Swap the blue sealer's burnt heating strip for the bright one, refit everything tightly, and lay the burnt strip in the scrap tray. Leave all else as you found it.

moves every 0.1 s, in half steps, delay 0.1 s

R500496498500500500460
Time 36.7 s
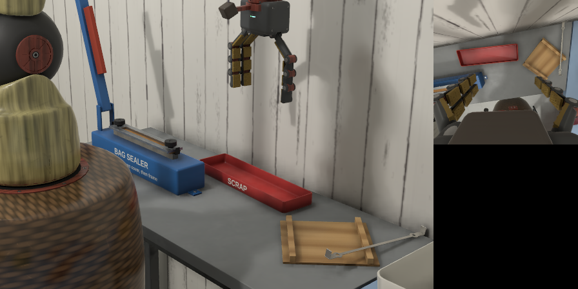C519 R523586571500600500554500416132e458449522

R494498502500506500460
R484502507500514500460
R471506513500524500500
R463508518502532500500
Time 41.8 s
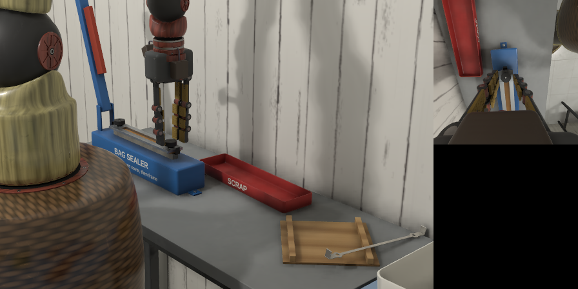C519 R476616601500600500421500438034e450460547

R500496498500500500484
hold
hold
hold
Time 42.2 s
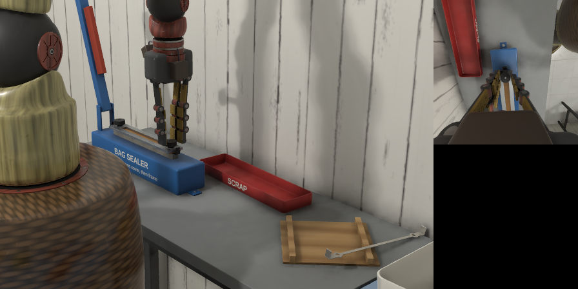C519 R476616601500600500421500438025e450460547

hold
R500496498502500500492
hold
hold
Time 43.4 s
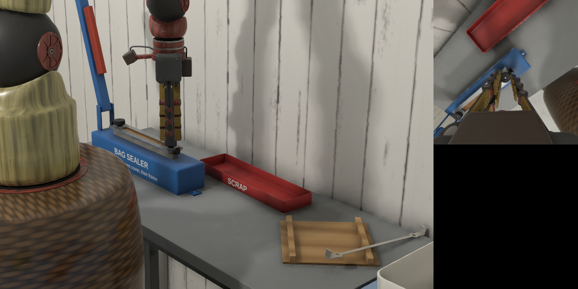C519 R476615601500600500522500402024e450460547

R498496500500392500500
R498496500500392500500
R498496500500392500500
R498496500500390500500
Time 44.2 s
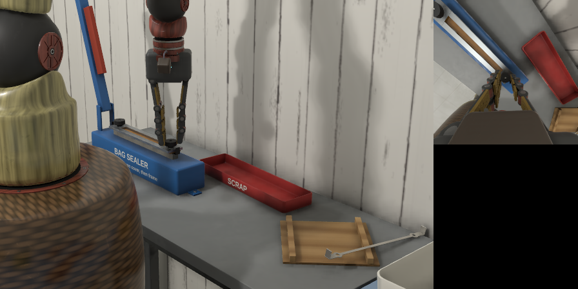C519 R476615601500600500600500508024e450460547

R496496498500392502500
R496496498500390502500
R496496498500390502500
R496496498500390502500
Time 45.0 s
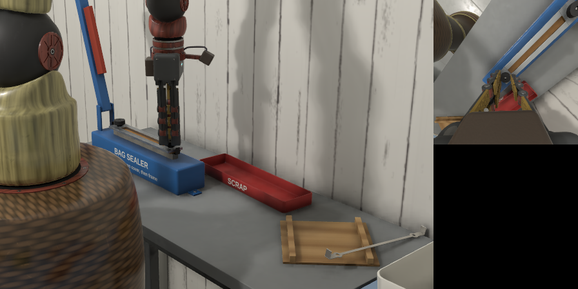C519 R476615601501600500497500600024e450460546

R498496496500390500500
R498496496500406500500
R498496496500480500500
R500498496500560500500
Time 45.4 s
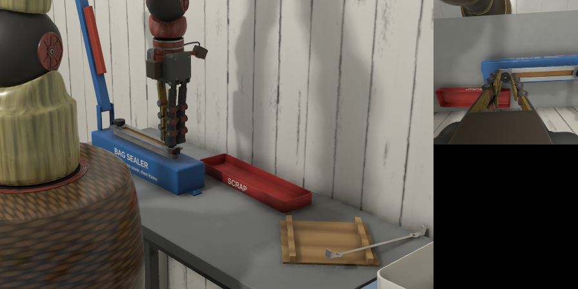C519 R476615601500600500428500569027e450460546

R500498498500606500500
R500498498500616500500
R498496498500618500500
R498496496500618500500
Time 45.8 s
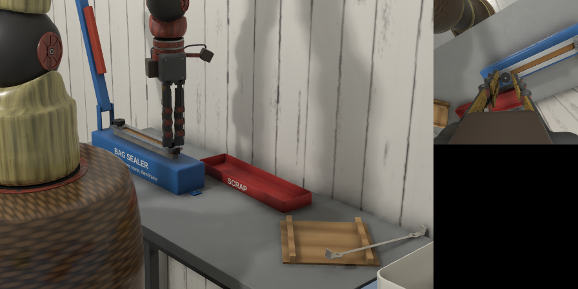C519 R476615601500600500480500598034e450460546

R500496496500616500500
R500498496500616500500
R500498498500618500500
R498498498500618500500
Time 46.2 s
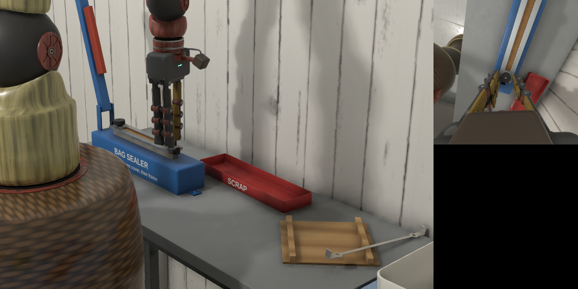C519 R476615601500600500566500575034e450460546

R498496498500616500500
R500496496500616500500
R500496496500616500500
R500496498500616500500
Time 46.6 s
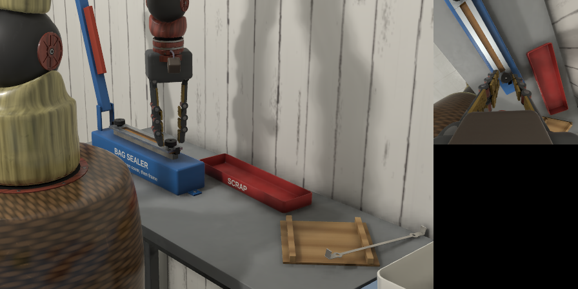C519 R476615601500600500599500513034e450460546

R500496498500618500500
R500498498500618500500
R498498496500616500500
R498496498500616498500
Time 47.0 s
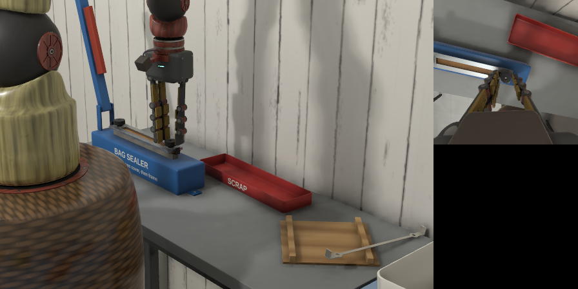C519 R476615601500600500570500429034e450460546

R498496498500616498500
R500496498502618500500
R500498496502618500500
R500496496500616500500
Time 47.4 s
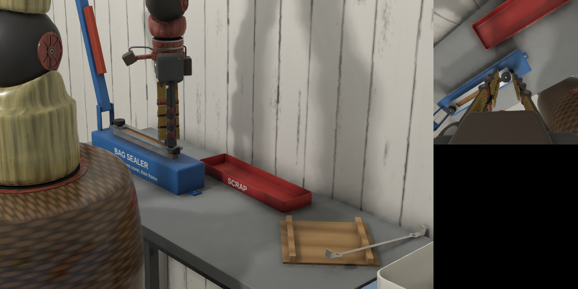C519 R476615601500600500496500400034e450460546

R498496498500616500500
R500496498500616500487
R500496498500618500500
R500496498500610500500
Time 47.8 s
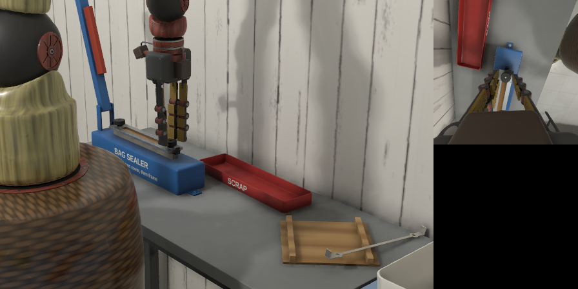C519 R476615601500600500432500427034e450460546

R498496498502572498500
hold
R498498496500504500500
hold
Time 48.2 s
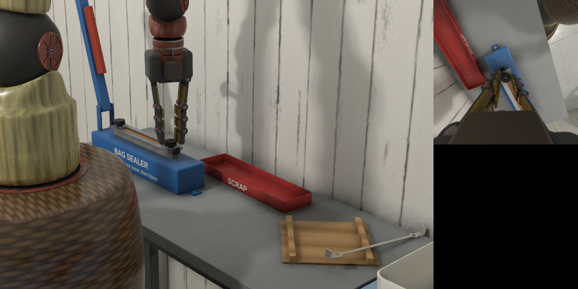C519 R476615601500600501404501471025e450460546

hold
R498496496500500500495
hold
hold
R498496498500454500500
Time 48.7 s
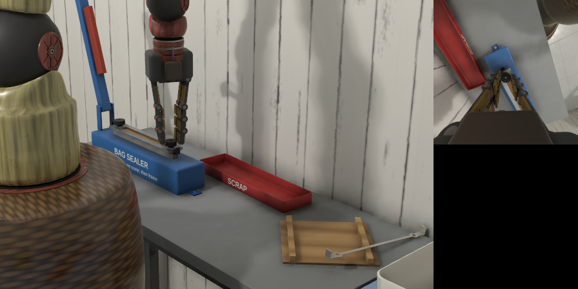C519 R476615601500600500404500471024e450460546

R498496498500408500500
R498496498500384500500
R498496498500382500500
R498496498500382502500
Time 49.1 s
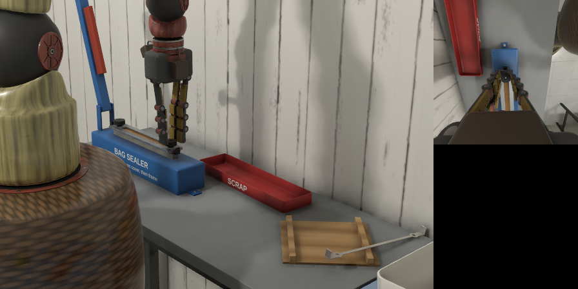C519 R476615601500600500437500422024e450460546

R500496498500382502500
R500496498500382502500
R500496498500382500500
R500496498500384500500
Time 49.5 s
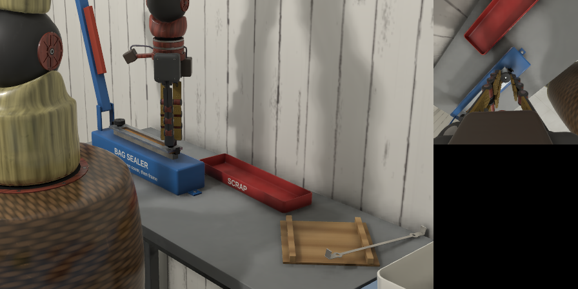C519 R476615601500600500504500400024e450460546

R500496498500384500500
R500496498500384500500
R498496498500382500500
R498496498500382500500
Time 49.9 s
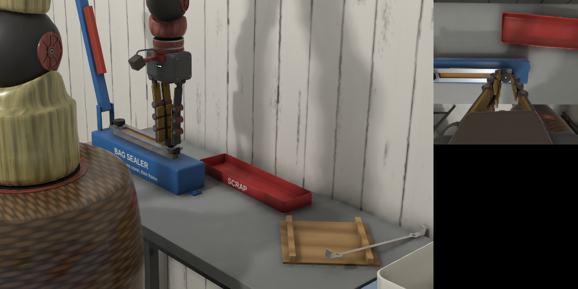C519 R476615601500600500576500434024e450460546

R498496498500382500500
R498496498500384500500
R498496498500384500500
R498496498500384500500
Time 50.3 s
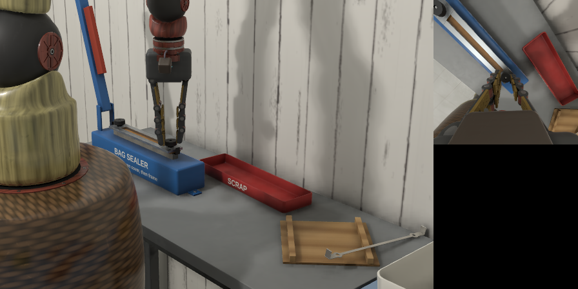C519 R476615601500600500598500520024e450460546

R498496498500382500500
R498496498500382500500
R498496498500382500500
R498496498500384500500
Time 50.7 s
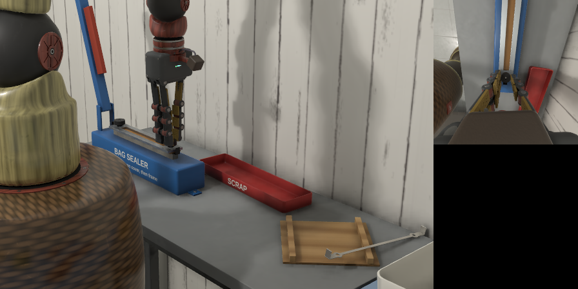C519 R476615601500600500560500580024e450460546

R498496498500384500500
R498496498500382500500
R498496498500382500510
R498496498500382500500
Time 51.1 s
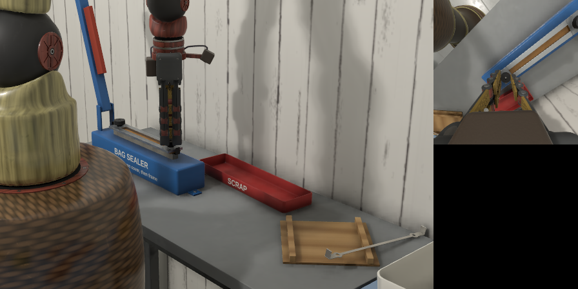C519 R476615601500600500473500596024e450460546

R498496498500398500500
R498496498500474500500
R498496498500558500500
R498498496500606500500
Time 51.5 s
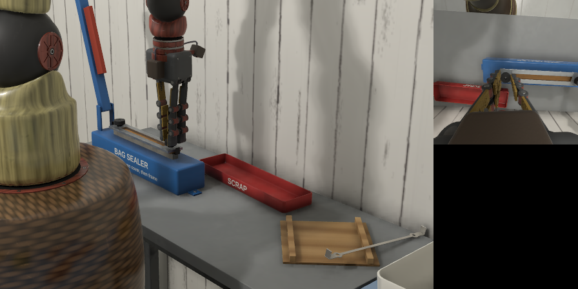C519 R476615601500600500436500577029e450460546

R500498496500616500500
R500496496500618500500
R500496498500618500500
R500496498502616500500
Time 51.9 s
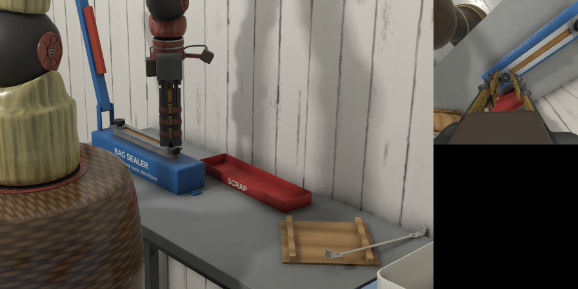C519 R476615601500600500501500600034e450460546

R500498498502616500500
R498496498500616500500
R498496496500618500500
R500496498500618500500
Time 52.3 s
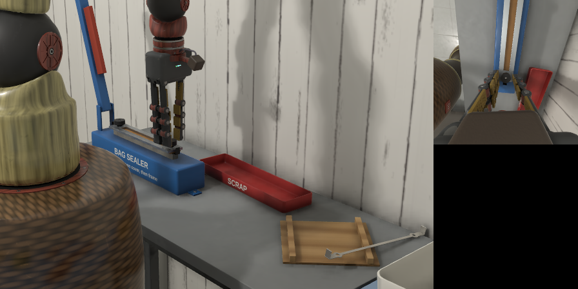C519 R476615601500600500580500560034e450460546

R500498496500616500500
R500498498500616500500
R498498498500616500500
R498496498500618500500
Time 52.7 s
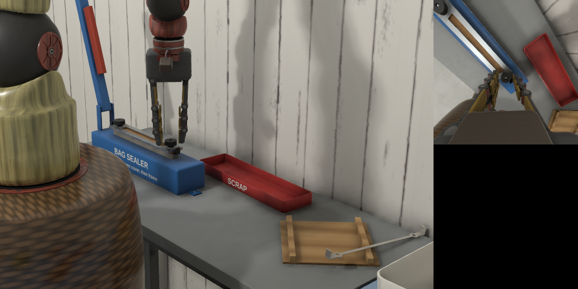C519 R476615601500600500600500493034e450460546

R500496496500618500500
R500496496500616500500
R500496498500616500500
R500496498500616500500
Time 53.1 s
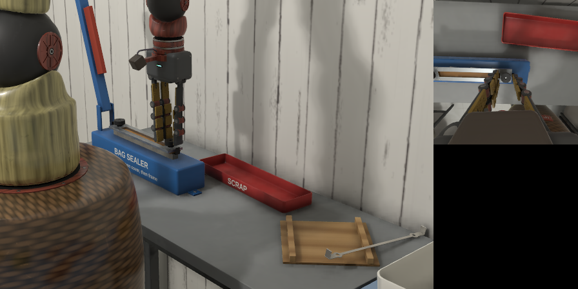C519 R476615601500600500555500416034e450460546

R500496498500618500500
R498498496500618500500
R498498496500616498500
R498498498500616498500
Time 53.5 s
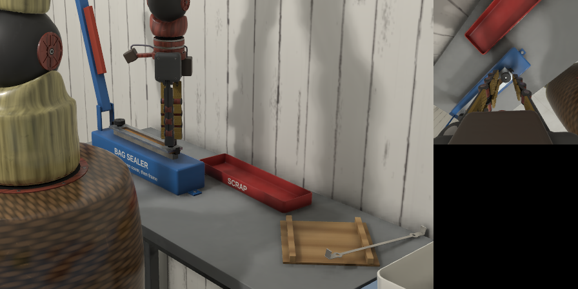C519 R476615601500600500486500401034e450460546

R500496498502616500486
R500496498502616500500
R500496496500610500500
R498496498500572500500
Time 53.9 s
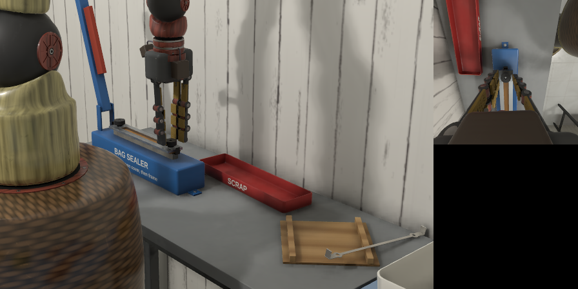C519 R476615601500600500413500450033e450460546

R498496498500530500500
hold
hold
R500496498500500500495
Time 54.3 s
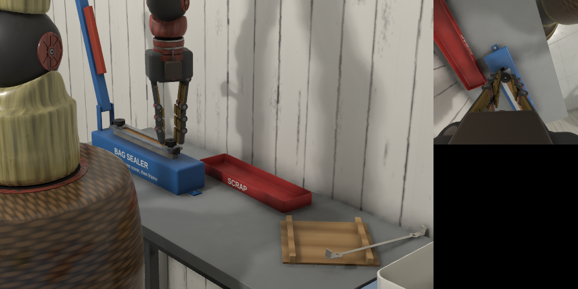C519 R476615601500600500404500471024e450460546

hold
hold
R500496498502454500500
R500496498502408500500
R500496498500384500500
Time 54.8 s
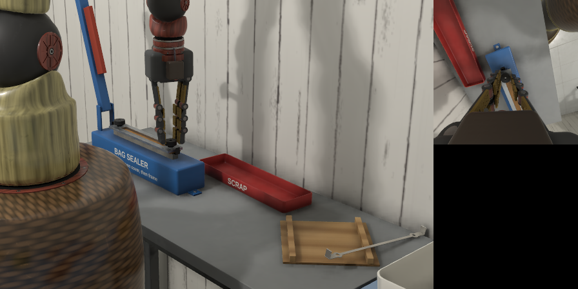C519 R476615601500600500412500453024e450460546

R500496498500384500500
R500496498500384500500
R498496498500384500500
R498496498500382500500
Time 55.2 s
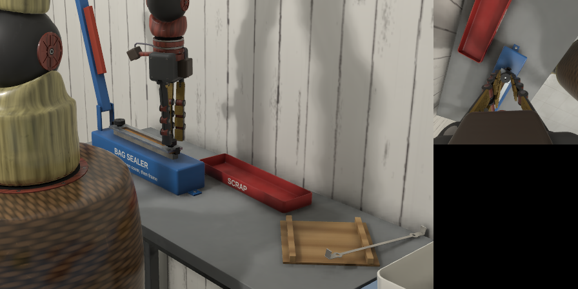C519 R476615601500600500474500404024e450460546

R498496498500382500500
R498496498500382502500
R498496498500384502500
R498496498500384500500
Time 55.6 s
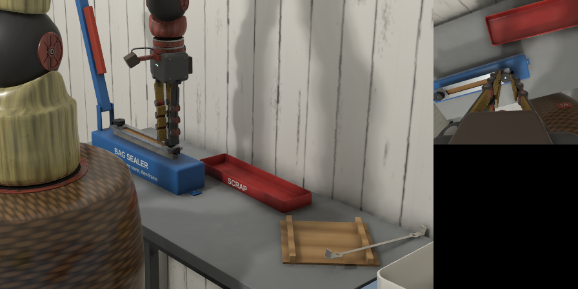C519 R476615601500600500553500415024e450460545

R498496498500384500500
R498496498500382500500
R498496498500382502500
R498496498500382502500
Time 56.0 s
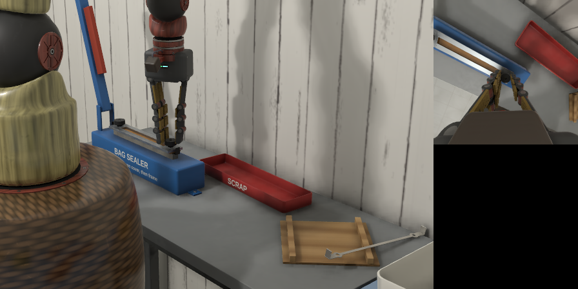C519 R476615601501600500598500480024e450460545

R498496498500384500500
R498496498500384500500
R498496498500384500500
R498496498500382500500
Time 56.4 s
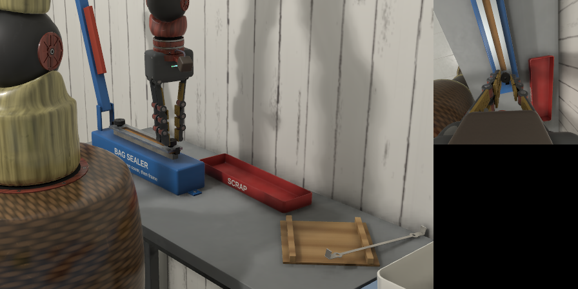C519 R476615601500600500582499558024e450460545

R498496496500382500500
R498496496500382500500
R498496496498384500500
R498496496498384500500
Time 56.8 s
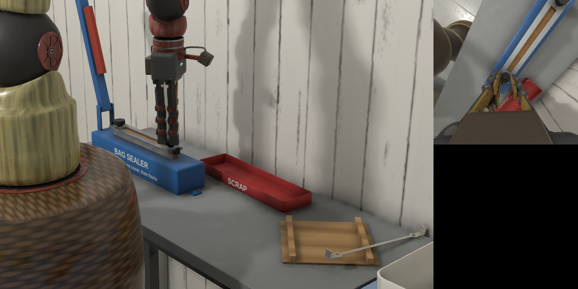C519 R476615601500600501503499600024e449460545

R498496496500384500510
R498496496500382500500
R498496496498398500500
R500496496498474500500
